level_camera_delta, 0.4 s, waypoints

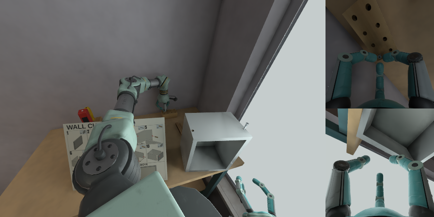R 330 495 175, 14 -5 99, 0 -100 -5, 50, tips 0 -33 147, 28 16 147, -28 16 146. L 4 516 692, -1 100 2, 23 2 -97, 15, tips 0 16 132, 13 -8 133, -14 -7 132. Base. Head 57 36. Camera 1379, 0 59 81, 100 0 0

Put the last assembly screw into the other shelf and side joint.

R500500500500500500501t500500500i500500500m500501500 L500517501500500500501t500500500i501500499m500500500 B500500500 E499500
